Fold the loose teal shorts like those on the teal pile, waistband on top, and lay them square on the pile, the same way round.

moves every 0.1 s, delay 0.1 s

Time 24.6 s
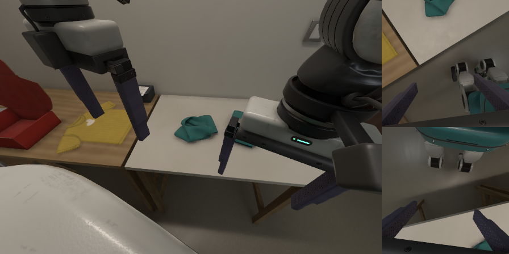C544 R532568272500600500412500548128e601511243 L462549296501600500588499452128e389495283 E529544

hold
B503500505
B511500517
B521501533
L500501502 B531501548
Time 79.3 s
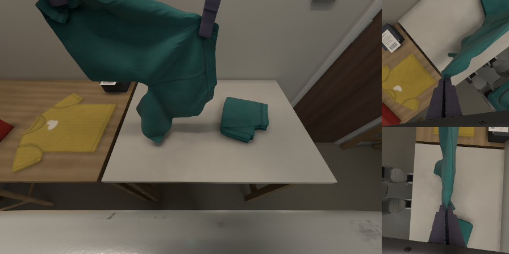C554 R507527324482598502509500600003e575496287 L443515322500600500586500450002e403482267 E500554

hold
hold
hold
hold
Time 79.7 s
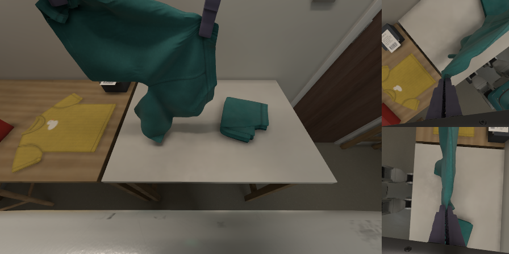C554 R507527324482598502509500600003e575496287 L443515322500600500586500450002e403482267 E500554

hold
hold
hold
hold
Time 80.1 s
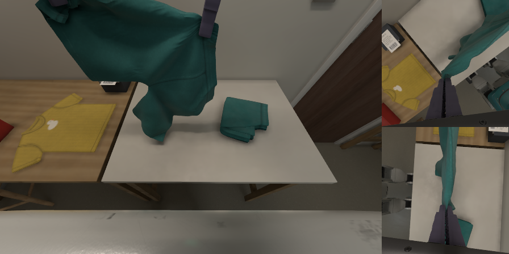C554 R507527324482598502509500600003e575496287 L443515322500600500586500450002e403482267 E500554

hold
R499495493501499500500e503492495 L497500493501500500500
R498490486502498501500e508486490 L495500486503500500500
R497487483503498502500e510489490 L494499483504501500500
R498489483502499502500e509494493 L494499484504501500500
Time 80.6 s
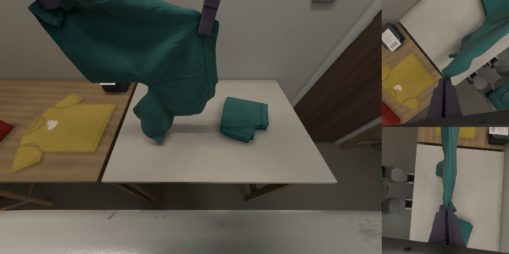C555 R507525320482598504508498600003e577493285 L441515318500600503586502450002e400482265 E500554

R498492485502499502500 L495500486503500500500
R498493486502499502500 L495501487503500500500e487500485
R498493486502499502500 L494501487504501500500
R498494486502499502500 L494500487504501500500
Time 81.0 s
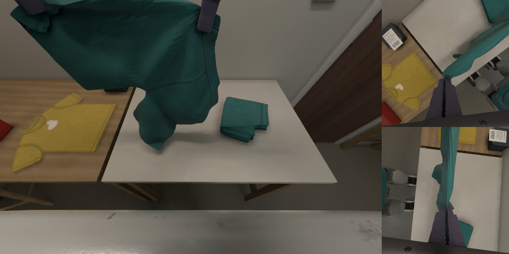C555 R506521314479597507506494600003e581491283 L439515312500600509586505449002e393482258 E500554

R498496487502498502500 L495500488503501500500
R498496488502498502500 L495501489503500501500
R498496489503499502500 L495502489504500501500
R497497489503499502500 L495502490504500500500
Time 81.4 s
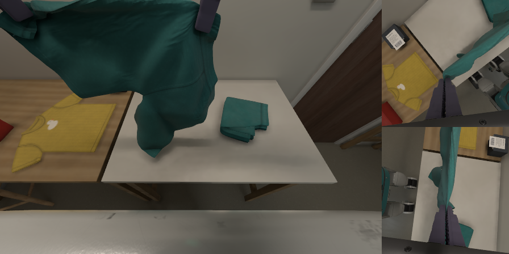C555 R505519308476596510505491599003e584490281 L437515307500599515585508449002e388484253 E500554

R497498489502499502500 L495501491503500500500
R497499490502499502500 L495501492503501501500
R498499491502498502500 L496502492503501501500
R498499491503498502500 L496502492503500500500
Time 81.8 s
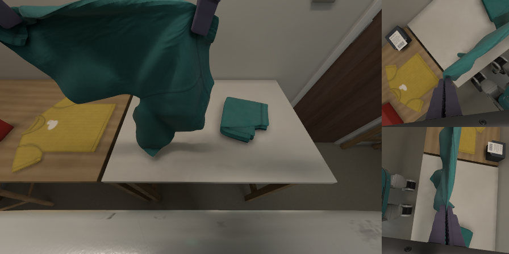C555 R503519303472595514503486599003e587489280 L435516302500598521585511448002e383487248 E500554

R497499492503499502500 L495503493503500500500
R497500493502499502500 L495504494502500501500
R498502493 L496506494
R498505494 L496509494
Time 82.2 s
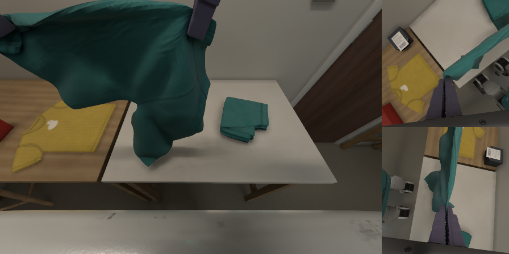C554 R502519300469594516502483599003e588490279 L433518299500597524585513448002e379490246 E500554

R498509494 L496512495
R498512494 L496514496e493507494
R498515495 L496515496e493507494
R498515496 L496515496e493508496
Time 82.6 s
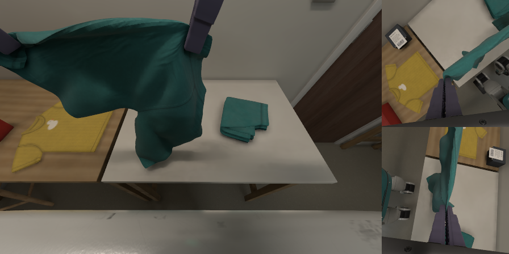C555 R500523298469594516502483599003e589490279 L432523298500597524585513448002e377492244 E500554

R499510498 L497510499
hold
hold
hold
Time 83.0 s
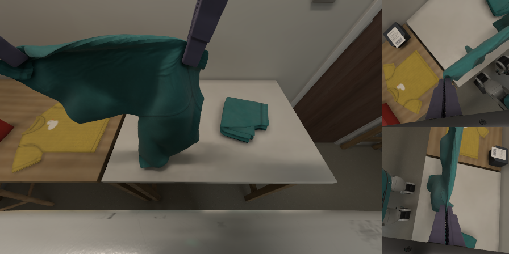C555 R500526297469594516502484599003e589492280 L432526297500597524585512448002e375494243 E500554

hold
hold
hold
hold
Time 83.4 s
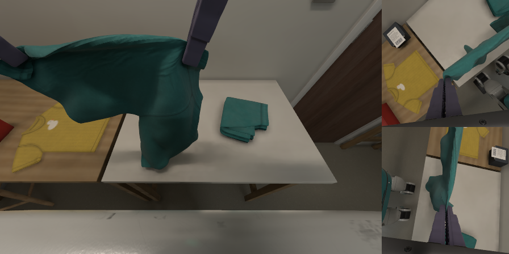C555 R500526297469594516502484599003e589492280 L432526297500597524585512448002e375494243 E500554

hold
hold
hold
hold
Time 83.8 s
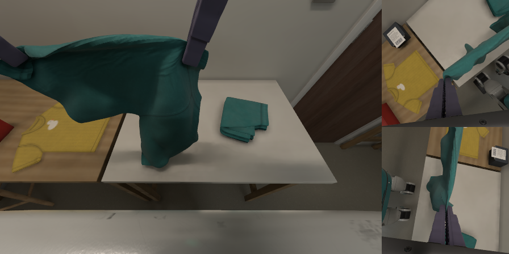C554 R500526297469594516502484599003e589492280 L432526297500597524585512448002e375494243 E500554

hold
hold
hold
hold
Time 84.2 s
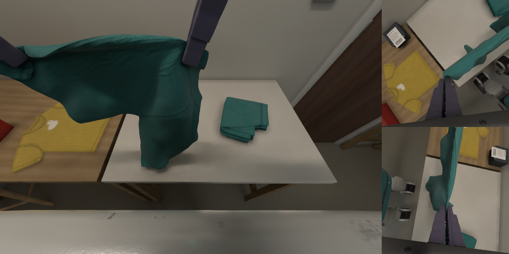C554 R500526297469594516502484599003e589492280 L432526297500597524585512448002e375494243 E500554

hold
hold
hold
hold
hold
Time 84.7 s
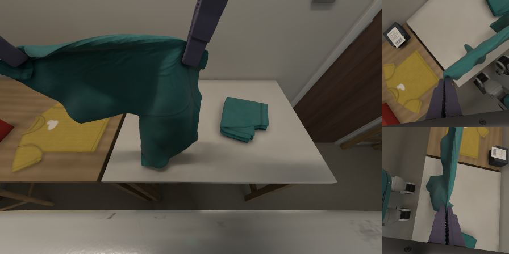C554 R500526297469594516502484599003e590492280 L432526297500597524585512448002e375494243 E500554

hold
hold
hold
hold
hold
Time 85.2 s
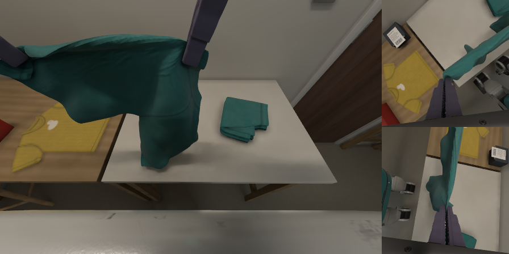C554 R500526297469594516502484599003e590492280 L432526297500597524585512448002e375494243 E500554

hold
R501501500 L499501500
R502507502498500500500 L499507501497500501500
R502513504496500500500 L499513503493499501500
R503515506495499500500 L499516506492499501500
R503514507495499500500 L499515507492500501500
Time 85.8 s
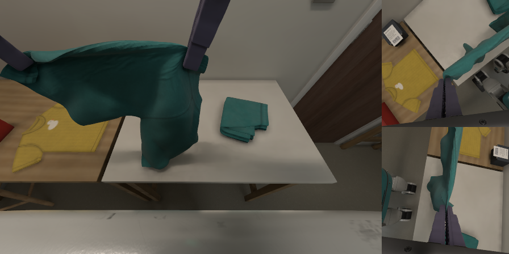C554 R500529297469594513502487599003e590494281 L432529297500598520585510448002e376495245 E500554

R503511507496500500500 L499511507494500501500
R503509508497500499500 L499510508496499501500
R503508510 L499509510
R503508512 L499509511
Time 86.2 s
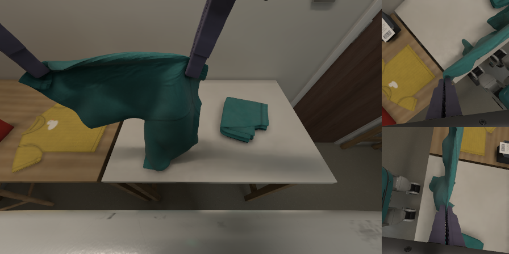C554 R501535301469595507501493600003e590498283 L432535301500599510585506447002e378495250 E500554

R503508513 L500508513
R504508513 L500507514e504497505
R504507515 L500507515
R504505516 L501506515
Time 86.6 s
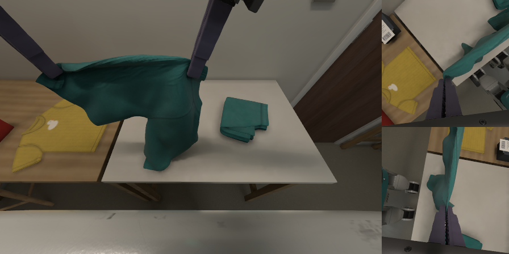C555 R502538306470595507501493600003e590501285 L433538306500599510585505447002e379495252 E500554

R503505516500500500500e501502500 L501505516
R504504517 L501505518
R504502519 L501503519
R504502518 L501502518
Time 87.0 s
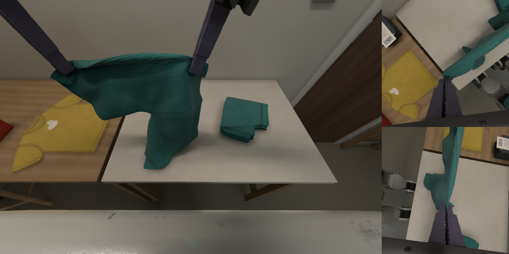C555 R502539312469595507501493600003e590501285 L434540312500599510585505448002e381494255 E500554

R503501512 L500501511
L499501504
R501500501 L498500501
hold
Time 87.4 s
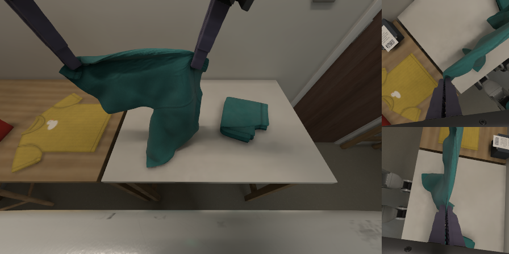C555 R503540317469595507501493600003e589502286 L434540317500599510585506447002e383494258 E500554

hold
hold
hold
hold
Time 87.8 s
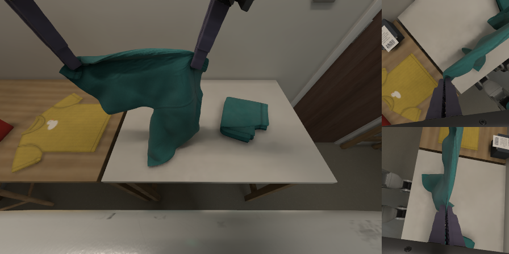C555 R503540317469595507501493600003e589502286 L434540317500599511585506447002e383494258 E500554

hold
B506500500
B520500500
B534500500
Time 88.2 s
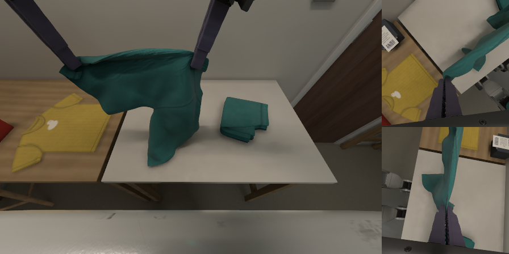C554 R503540317469595508501492600003e589502288 L434540317500599511585506448002e383494261 E500554

B540500500
B535500500
B521500500
hold
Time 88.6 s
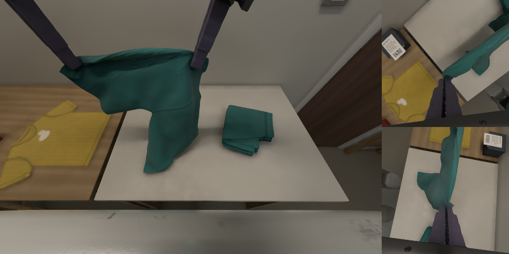C555 R503540317469595507501493600003e589502285 L434540317500599510585505447002e383494258 E500554

hold
hold
hold
hold
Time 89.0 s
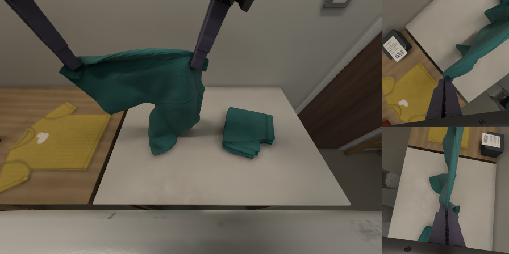C554 R503540317469595507501493600003e589502286 L434540317500599511585506447002e383494259 E500554

hold
R500500500 L500499500500500500500
R500500500 L500500500
hold
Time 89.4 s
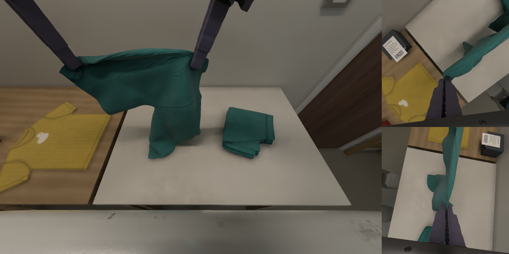C554 R503540317469595507501493600003e589502286 L435540317500599511585505447002e383494258 E500554

hold
hold
hold
hold
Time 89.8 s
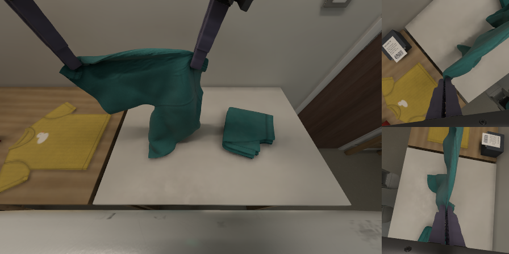C554 R503540317469595507501493600003e589502286 L435540317500599511585505447002e383494258 E500554

hold
hold
hold
hold
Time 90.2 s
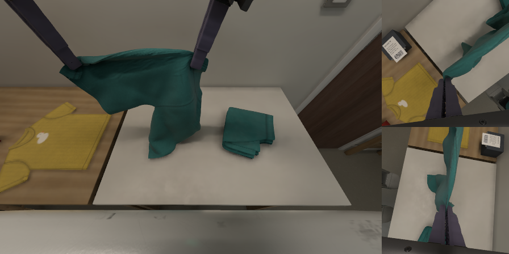C554 R503540317469595507501493600003e589502286 L435540317500599511585505447002e383494258 E500554

hold
hold
hold
hold
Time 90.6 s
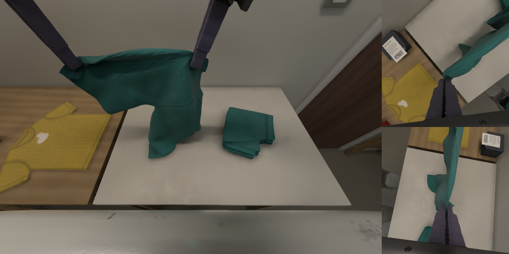C554 R503540317469595507501493600003e589502286 L435540317500599511585505447002e383494258 E500554

hold
hold
hold
hold
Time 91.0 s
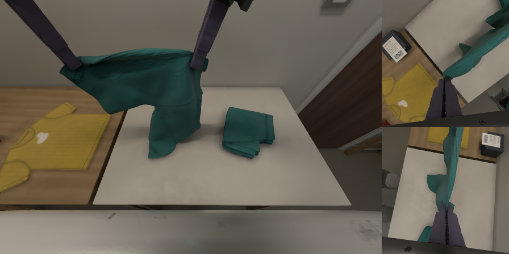C554 R503540317469595507501493600003e589502286 L435540317500599511585505447002e383494258 E500554

hold
hold
hold
hold
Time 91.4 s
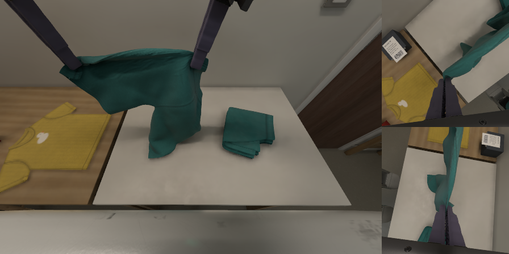C554 R503540317469595507501493600003e589502286 L435540317500599511585505447002e383494258 E500554

hold
hold
hold
hold
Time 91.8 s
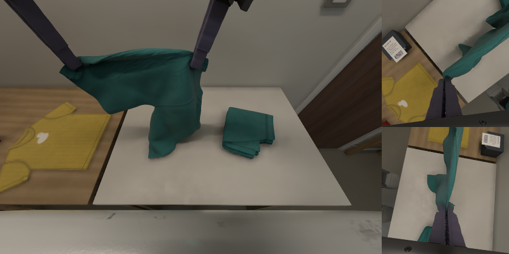C554 R503540317469595507501493600003e589502286 L435540317500599511585505447002e383494258 E500554

hold
hold
hold
hold
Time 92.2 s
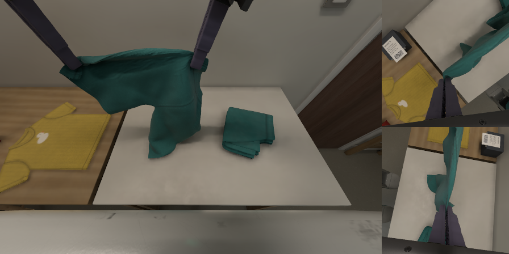C554 R503540317469595507501493600003e589502286 L435540317500599511585505447002e383494258 E500554

hold
hold
hold
hold
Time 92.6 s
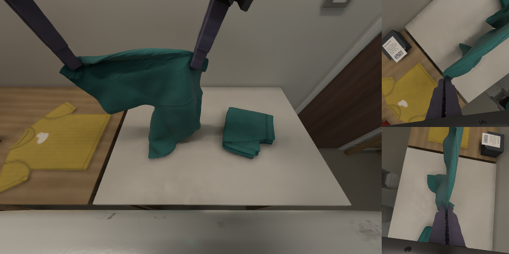C554 R503540317469595507501493600003e589502286 L435540317500599511585505447002e383494258 E500554

hold
hold
hold
hold
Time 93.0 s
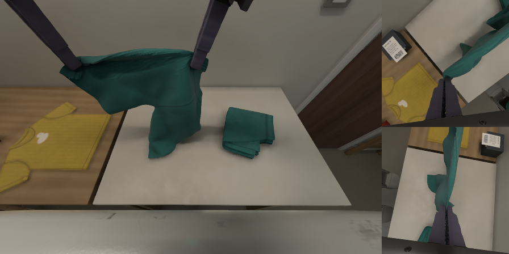C554 R503540317469595507501493600003e589502286 L435540317500599511585505447002e383494258 E500554

hold
hold
hold
hold
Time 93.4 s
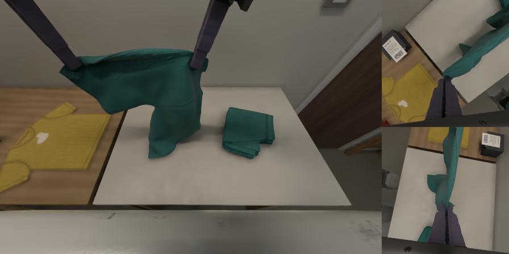C554 R503540317469595507501493600003e589502286 L435540317500599511585505447002e383494258 E500554

hold
hold
hold
hold
